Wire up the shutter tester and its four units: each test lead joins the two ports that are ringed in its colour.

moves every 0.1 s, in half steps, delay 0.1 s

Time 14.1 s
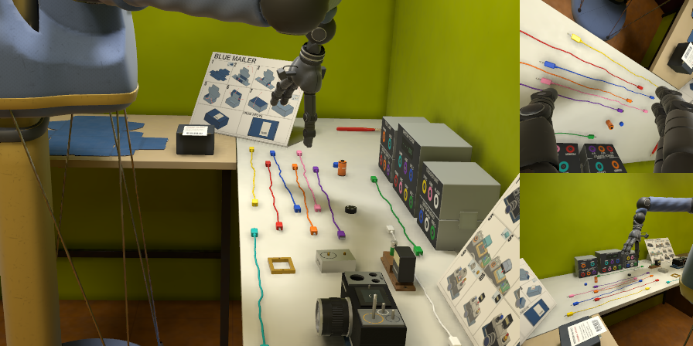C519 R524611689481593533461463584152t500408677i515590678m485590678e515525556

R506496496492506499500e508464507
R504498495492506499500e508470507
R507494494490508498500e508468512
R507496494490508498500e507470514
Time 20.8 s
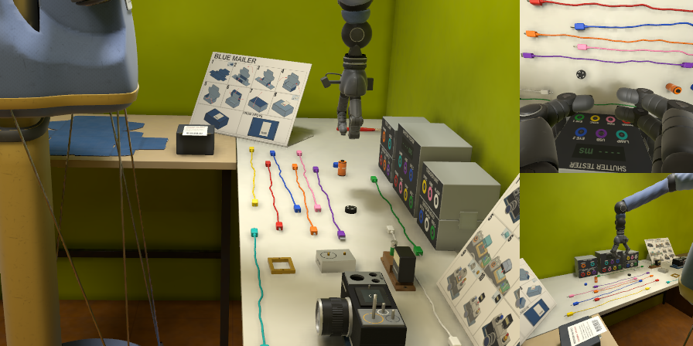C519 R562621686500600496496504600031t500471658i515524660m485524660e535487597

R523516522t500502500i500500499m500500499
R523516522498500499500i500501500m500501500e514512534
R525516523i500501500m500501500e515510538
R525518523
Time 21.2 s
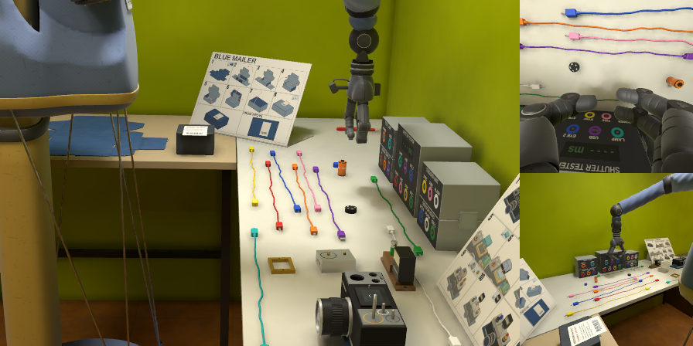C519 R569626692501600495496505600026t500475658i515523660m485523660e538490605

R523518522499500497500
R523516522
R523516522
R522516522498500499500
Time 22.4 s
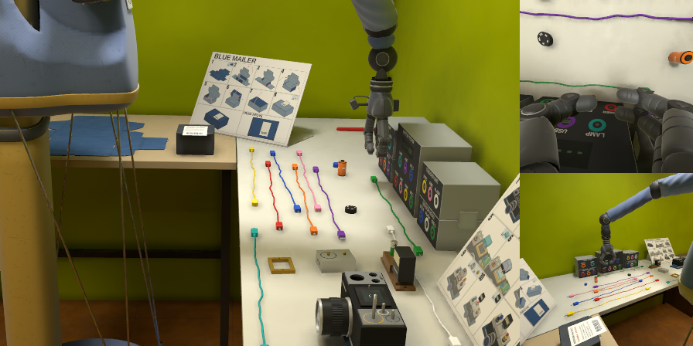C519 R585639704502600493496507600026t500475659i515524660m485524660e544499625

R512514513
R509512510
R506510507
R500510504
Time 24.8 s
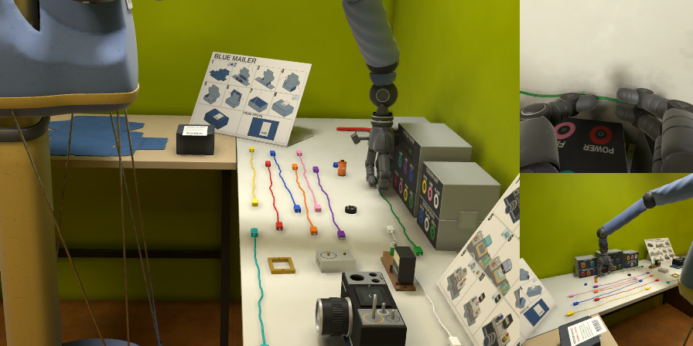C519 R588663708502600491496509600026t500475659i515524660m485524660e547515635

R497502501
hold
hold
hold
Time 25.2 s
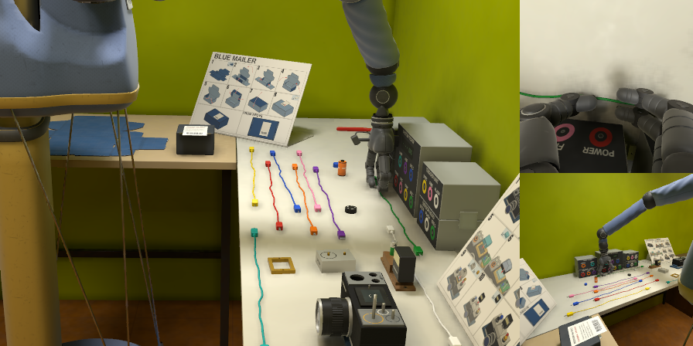C519 R588664708502600491496509600026t500475659i515524660m485524660e547515635

R499500502
R499502502
R497502501
Ri500500501
Rm500500501
hold
R496500500i500501502
R483500500
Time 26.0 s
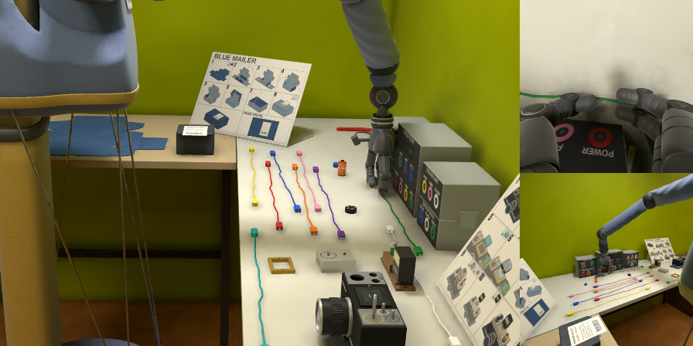C519 R588665708502600491496509600026t500475658i515523659m485523660e547516635

R468500498
R456500497
R451500500
R448500501e499502491
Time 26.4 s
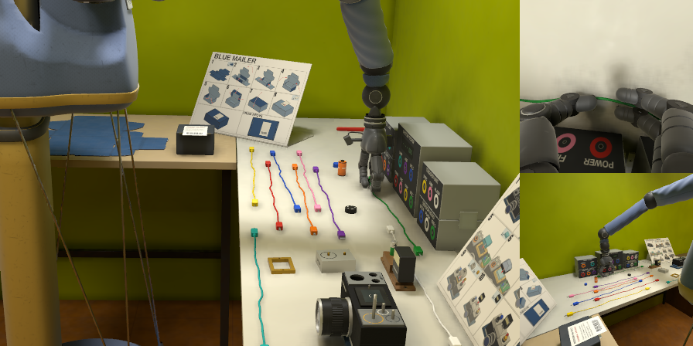C519 R581664707502600491496509600026t500475658i515523660m485523660e547516632

R450500501e499502491
R451498500e499502491
R455492499500498500500i500502501e497516480
R472468500500492500500i500502501e496512473
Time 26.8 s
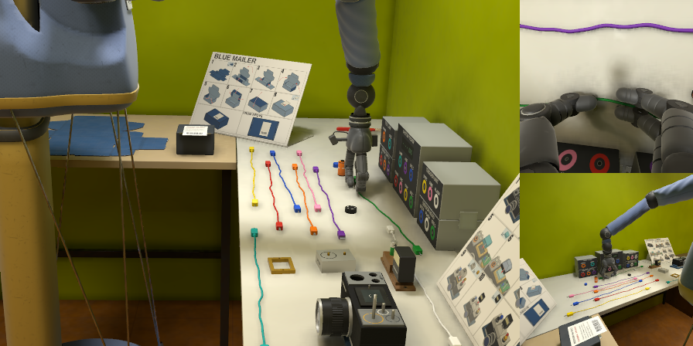C519 R572664707502600491496509600026t500475659i515523660m485523660e546515629

R487446499500482500500i500501500
R497438503503466499500i500500499
R499450504503452497500i500499499
R497466507503446497500
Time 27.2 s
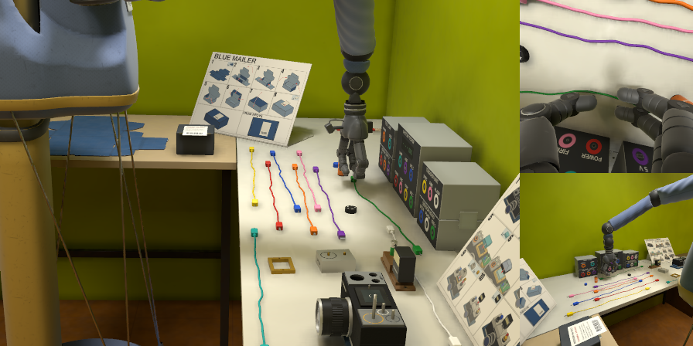C519 R569654707505600494476507597026t500475659i515524660m485523660e545511623

R501470513503446497500e497470492
R504476517503446499500e498474499
R506480524504446500500e498480499
R504484527506446500500e498486499
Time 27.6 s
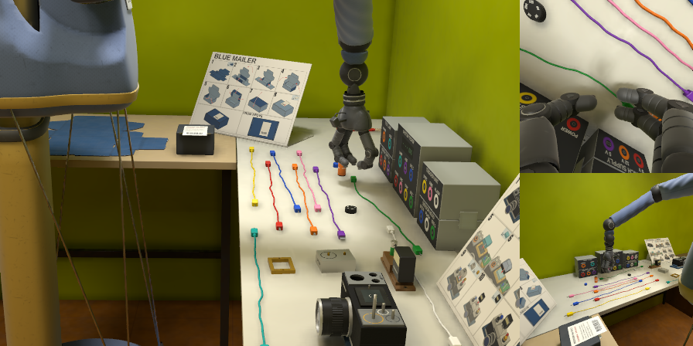C519 R570649710508600499439505579026t500475659i515524660m485523660e544504621

R505482530506444500500e499484504
R507482531504444500500
R505484530504446500500
R505486530506448500500
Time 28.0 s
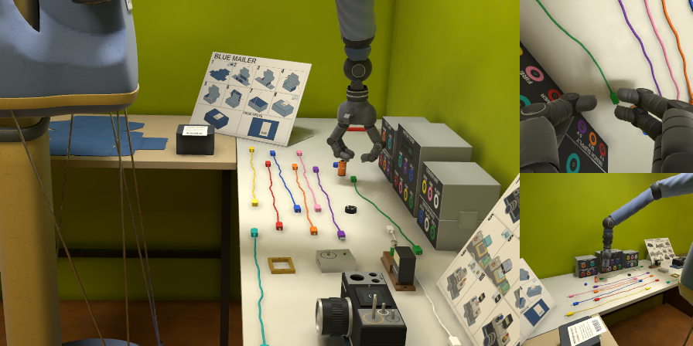C519 R571646715506600505414503551026t500475659i515524660m485523660e544500623

R506486528506450502500e500486515
R506486522504460501500e501484520
R502488516502472501500e501494513
R499494508502486501500
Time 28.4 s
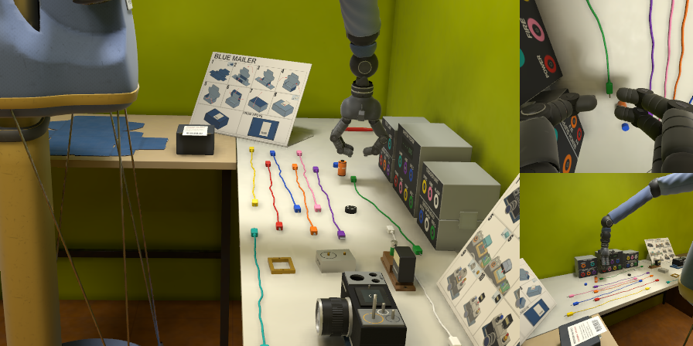C519 R573643721502599510401500517026t500475659i515524660m485523660e544496626

hold
hold
R497498501
R497500503
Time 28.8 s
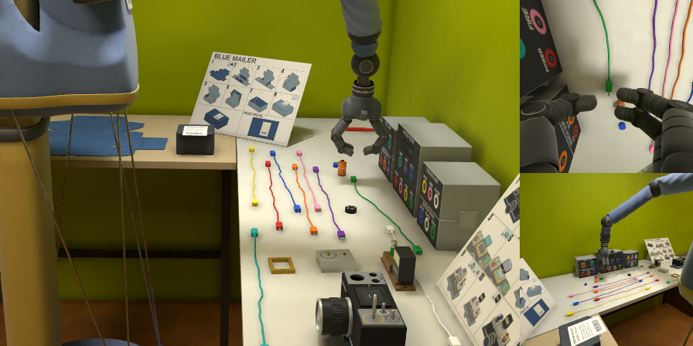C519 R573643722501599511401500511026t500475659i515524660m485523660e544496626

R497512503498496499500
R495530502498492499500e506540496
R491550501500488500500e508570490
R491566501501486498500e507564503
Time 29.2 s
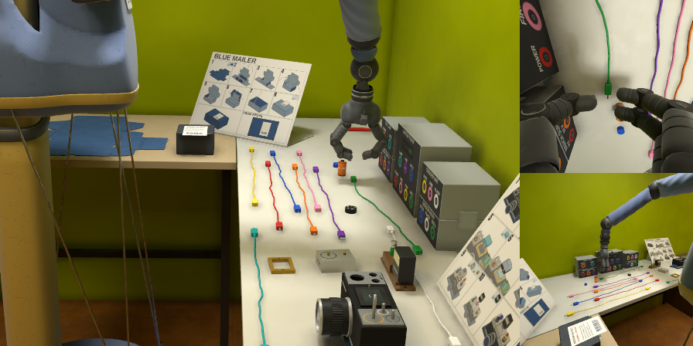C519 R573648722501599511400500507026t500475659i515524660m485523660e545499627

R493566501501490498500e506552511
R494554504500494500500e506546513
R495538502e504532512
R497526501
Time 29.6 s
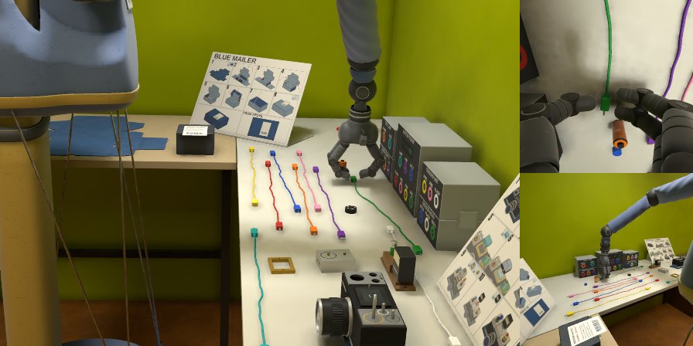C519 R572661722500599511400500500026t500475659i515524660m485523660e546511628

R497512501501500498500
hold
hold
hold
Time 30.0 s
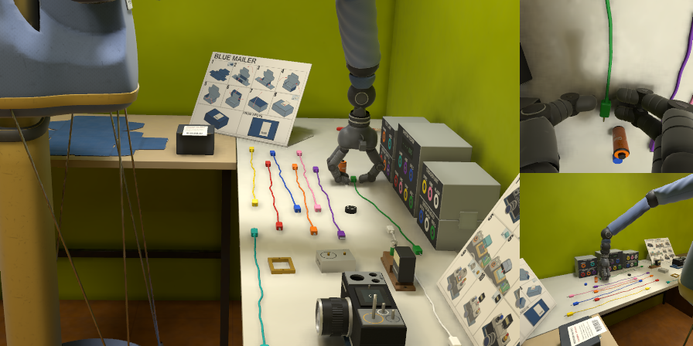C519 R572664722500599511400500500026t500475659i515523660m485523660e546513629

R497500501
R497504501
hold
Ri500501502
R500502500
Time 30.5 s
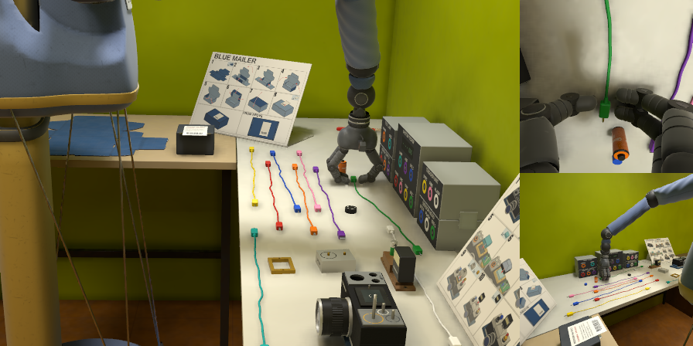C519 R571665722500599511400500500026t500475659i515523659m485523660e546513629

hold
R499502502t500504500i500498502m500495500
R498500506t500505500i500497502
R497500507i500497502m500495500
R497500507t500504500i500497501m500495499
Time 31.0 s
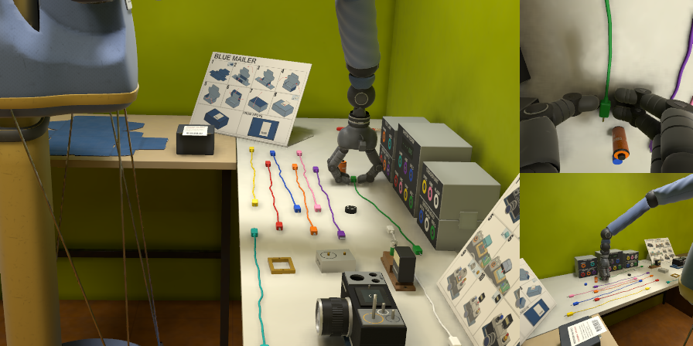C519 R571665723500599511400500500020t500478659i515521659m485520660e546514630

Ri500497502m500495500
Rt500503500i500497502m500495500
Rt500498500i500497502m500501500
Ri500496501m500501499
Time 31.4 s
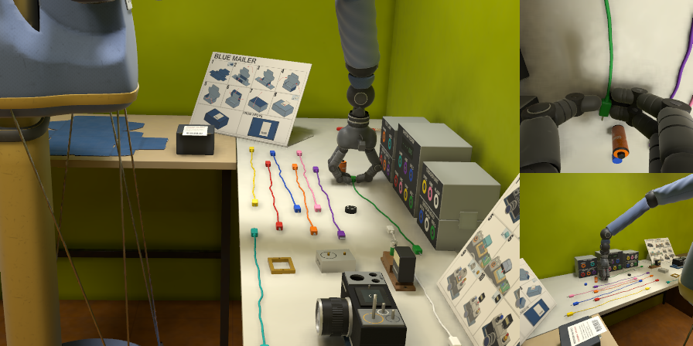C519 R571665724500599511400500500012t500481659i515516659m485515661e546514630

Ri500496501
Ri500496501
Ri500496501
Ri500496501
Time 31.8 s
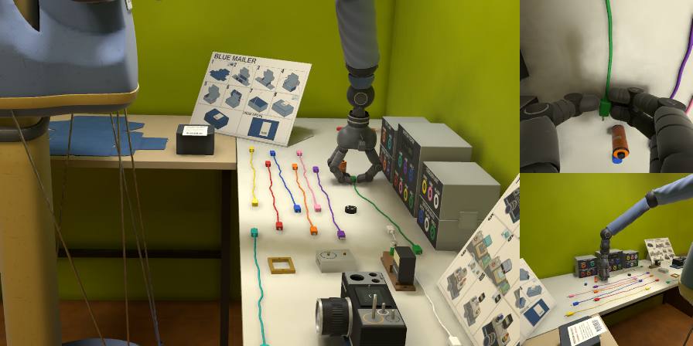C519 R571665724500599511400500500012t500479659i515511659m485517660e546514630

Ri500496501
Ri500496501
Ri500496501
Rt500507498i500498499m500496499
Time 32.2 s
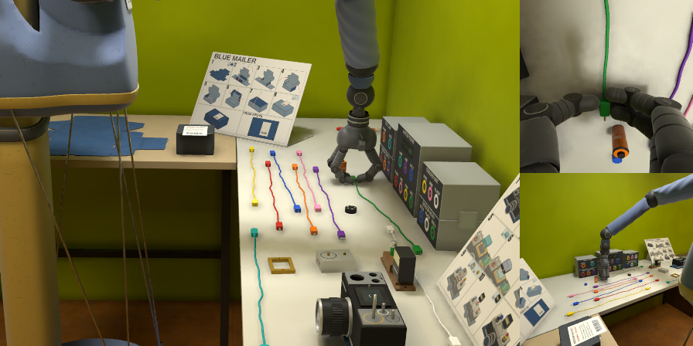C519 R571665724500599511400500500011t500479659i515507659m485517660e546514630

Rt500513494i500494496m500491496
Rt500517491i500490494m500488494
Rm500488494
R498498499t500515492
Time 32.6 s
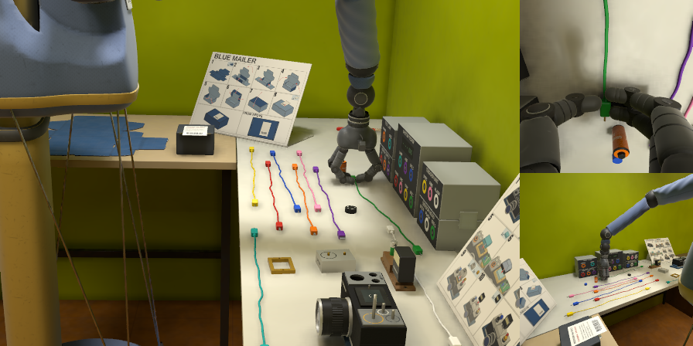C519 R571665724500599511400500500007t500482658i515507659m485515659e546514630

R498490499
R497476501i500489494m500488494
R497452501
R497434503t500512494i500490496m500490496
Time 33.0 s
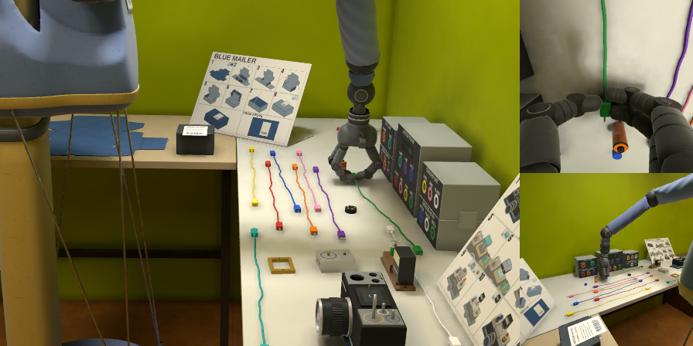C519 R571662723500599511400500500006t500482658i515507659m485515659e546512629

R490422509500504500500t500511494i500491496m500491496e495454491
R479418520502508501500e494452489
R460422536506516500500t500512494i500490495m500490496
R440432552508524501500t500514493i500489494m500488495
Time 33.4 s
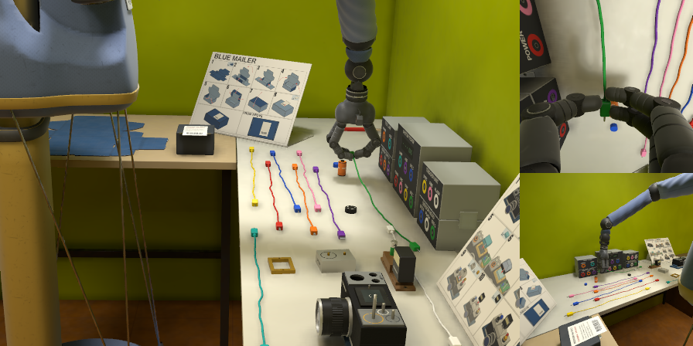C519 R568645726501599513400501504007t500482659i515507660m485515660e545502626

R430436560510528502500t500515492i500488493m500487494
R429438564511530500500t500516491i500487493m500486493e500490506
R427440563511530500500e500486511
R425440565511530500500e501488520
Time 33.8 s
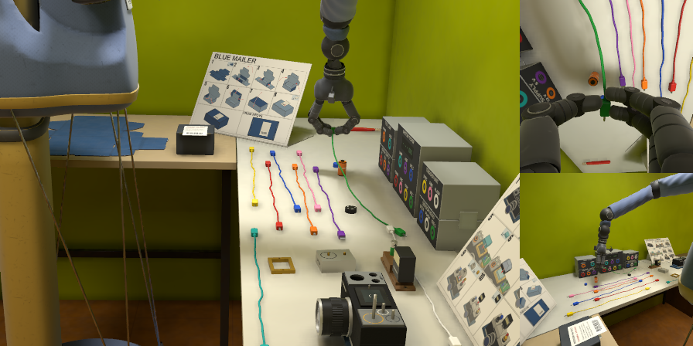C519 R554631739505598520403500526006t500482659i515507660m485515660e544498625

R425440563512530498500e500484526
R426438565512530498500e500480537
R426440565510528497500e501478546
R425442563510530496500e499476556
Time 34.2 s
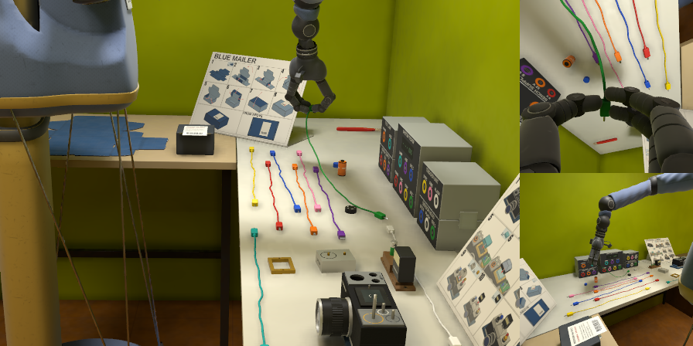C519 R540620752511596526411498545006t500482659i515507660m485515660e544493632

R427440557510534496500e497468561
R437446539508536497500
R473478487503532499500
R512510432499528502500
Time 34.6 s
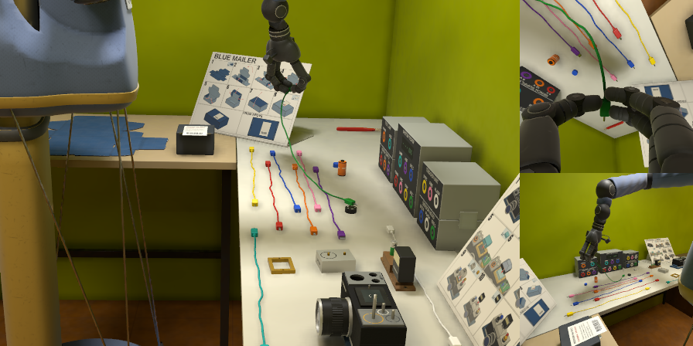C519 R524607763522593528427497568006t500482659i515507660m485515660e543485646

R535526402498522506500e501518408
R544532397497518507500t500513492i500490494m500489494e497524406
R543534399494518509500t500512493i500491495m500490495e495524401
R542534401495518507500e490526401
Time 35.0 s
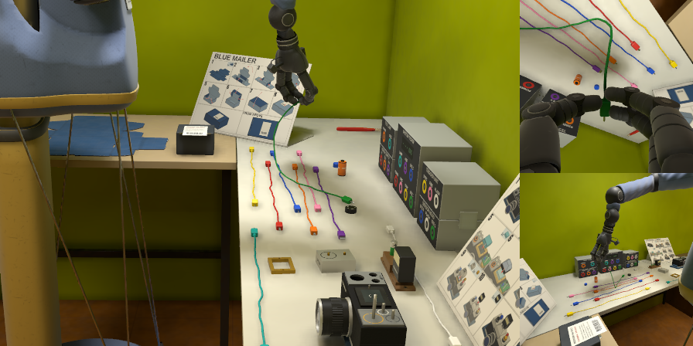C519 R533613741523595522439496579006t500482659i515507660m485515660e543488631

R543536399495520507500e486528402
R544536395495520507500e482530400
R545536393495520507500e478532399
R548534392495520507500e474530403
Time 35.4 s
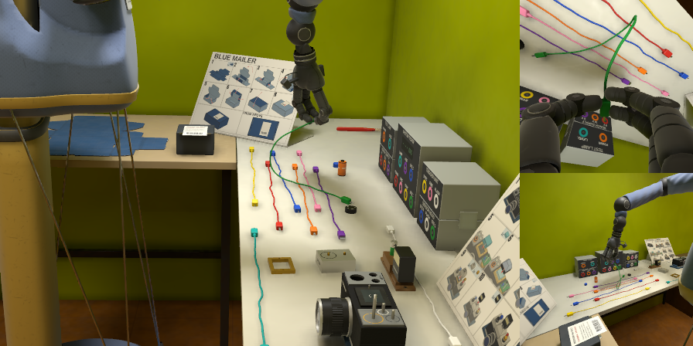C519 R541620721520596517450495587006t500482659i515507660m485515661e540494609

R548536392497520507500e469526406
R546536396497518507500e468526414
R547536394497518507500e466528419
R547534394497520507500e464528423
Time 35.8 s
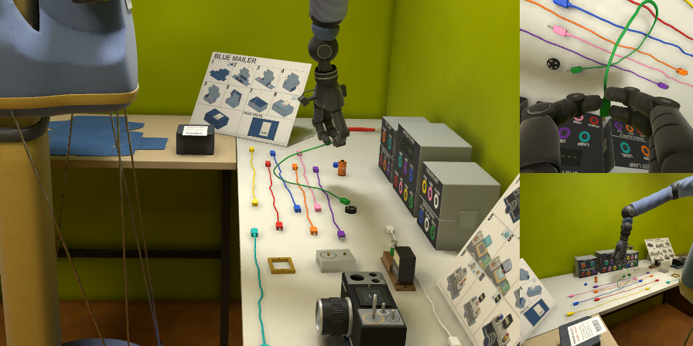C519 R553630694516598512466494594006t500482659i515507660m485515661e533499589

R545534393497520507500e463528425
R547536398497520507500e466524435
R551544415500520506500e477528456
R554550435500518506500
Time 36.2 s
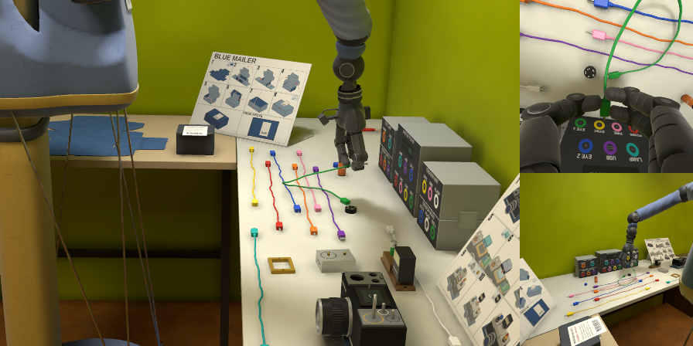C519 R564639671511599509481493598006t500482659i515507660m485515661e526504573

R555552464498516506500t500513493i500490495m500489495
R553556487499514504500t500515492i500489494m500488494
R551548501499510502500t500516491i500488493m500487493
R548538504499508502500t500517490i500487492m500486492e521526534
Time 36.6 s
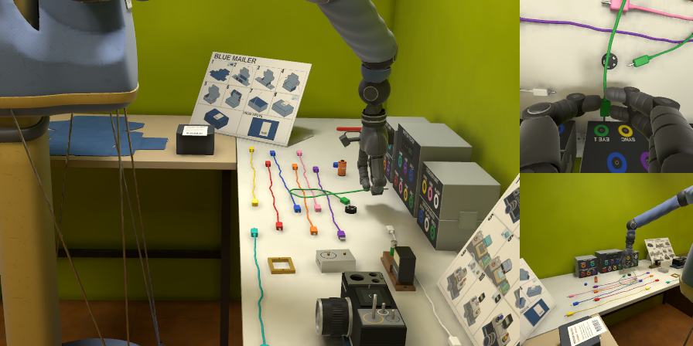C519 R577652664507599507493493599006t500482659i515507660m485515661e526512572

R541522506m500486493e520514532
R531510504t500515491i500488493m500487493
R518500503t500513493i500490495m500489495
Rt500514492i500489494m500488494
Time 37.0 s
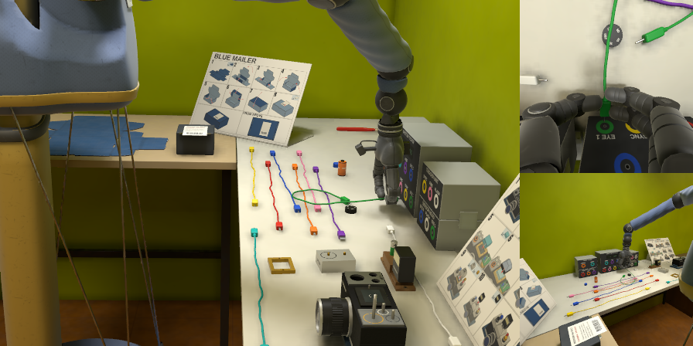C519 R585656664506600507495493600006t500483659i515507660m485515661e530515578

hold
Rt500512493i500490495m500489495
hold
R505500504
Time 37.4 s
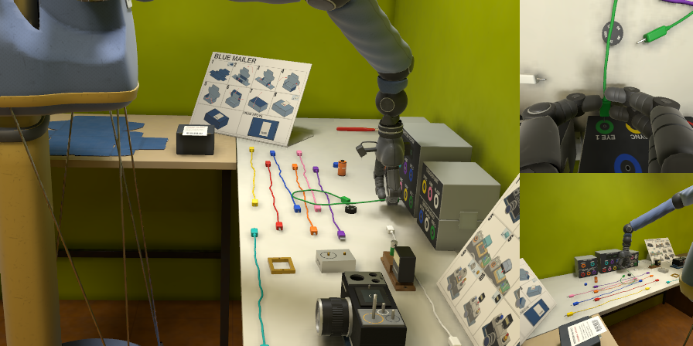C519 R586657664507600507495493600006t500482659i515507660m485515661e530515579

R517506507
R519508507
R513504505
R510500502
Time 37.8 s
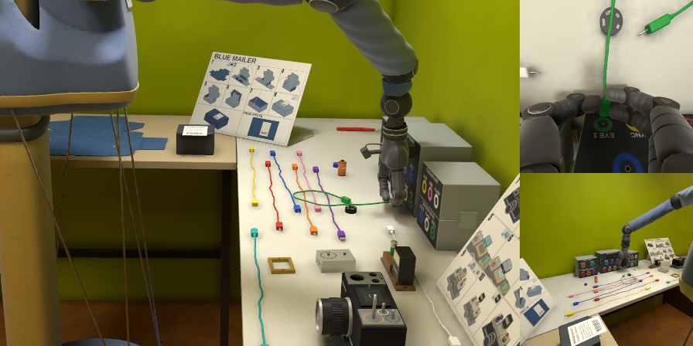C519 R589658665507600507495493600006t500482660i515507661m485515661e531516581

R506500500
R508498501
R514496503
R512496503t500513492i500490494m500489494
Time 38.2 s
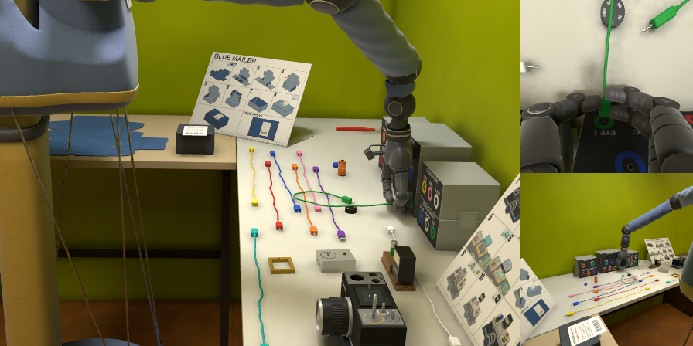C519 R592659665507600507495493600006t500482660i515507661m485515661e532517582

R508496501t500515491i500489493m500488493
Rt500516490i500487492m500486492
Rt500517489
Rt500517490
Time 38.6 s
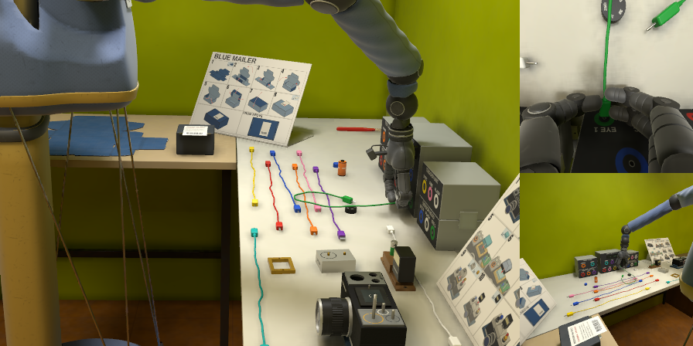C519 R593659665507600507495493600006t500482659i515506660m485515661e532517583

R503496503t500519488i500485491m500484491
R509496504t500527481i500479486m500478487
R516496502t500528479i500477484m500476485
R523494503t500529478
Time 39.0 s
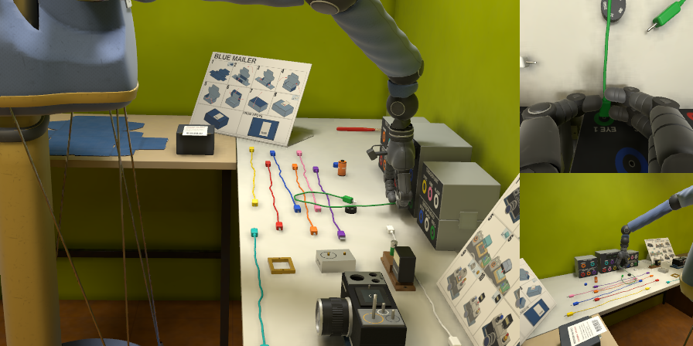C519 R593659665507600507495493600005t500483660i515506660m485514660e532517583

R527494502
R526494504
R521496502501502498500
hold
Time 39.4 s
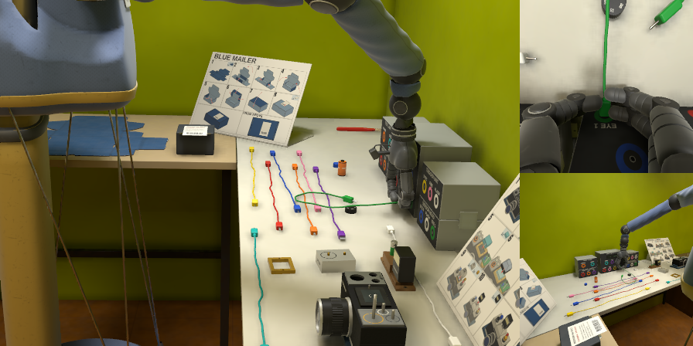C519 R594659665506600507495493600005t500483660i515506660m485514660e533518584

hold
R518496503
R507496503
R499496502
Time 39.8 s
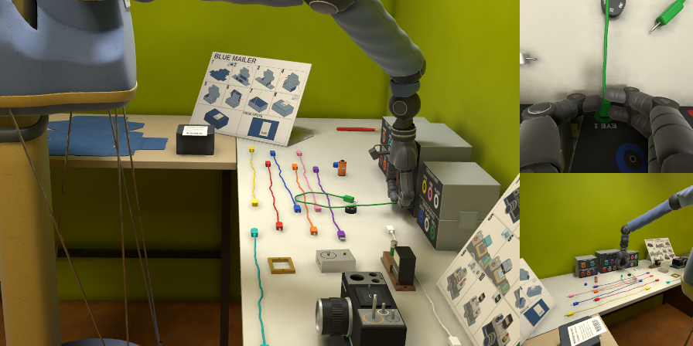C519 R594659665507600507495493600005t500483660i515506660m485514660e533518584

R497496503
R497496503e503494503
Re507496505
hold
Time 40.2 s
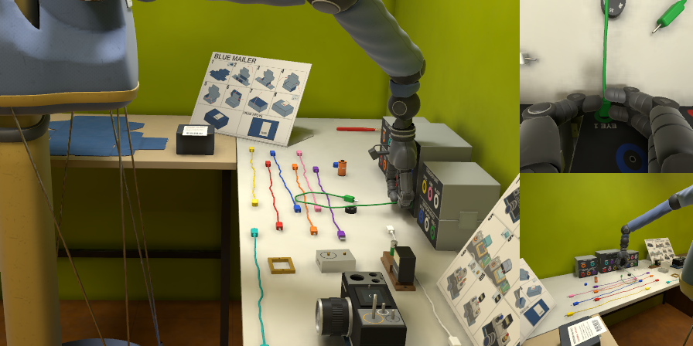C519 R594659665507599507495493600005t500483660i515506660m485514660e533517583

hold
Ri500478485
Rt500521485i500486490m500483490
Rt500506495i500503497m500497496
Rt500494499i500515500m500507499
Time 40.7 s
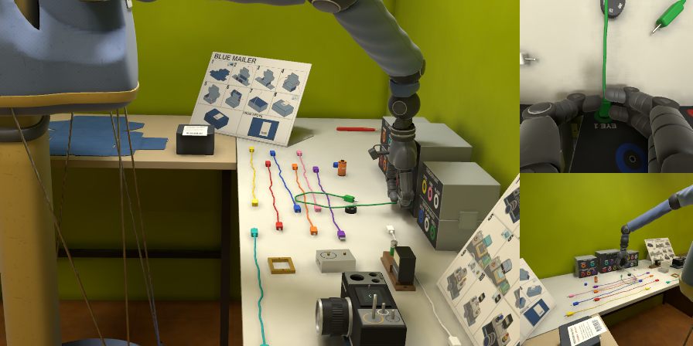C519 R594659665507599507496493600005t500483660i515506660m485514660e533516584

Rt500492501i500517501m500508500
Rt500492501i500514502m500508501
Rt500496500i500506501m500504501
Rt500500499i500501500m500501500
